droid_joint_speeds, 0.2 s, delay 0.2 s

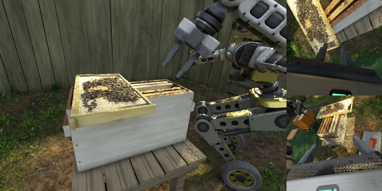R joints 67 25 -21 127 -94 91 26, 361 -27 480, 29 82 -49, 90 -41 -16, 110. L joints 98 105 -67 100 -87 89 -96, 344 567 396, 53 6 -85, -85 3 -53, 42. Torso joints 71. Camera 278 977 466, 33 -87 -37, -93 -37 4

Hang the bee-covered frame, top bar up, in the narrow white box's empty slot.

[0.00, 0.00, 0.00, 0.00, 0.00, 0.00, 0.00, 0.00, -0.14, -0.24, 0.00, -0.30, -0.26, 0.06, -0.70, 0.68, 0.000]
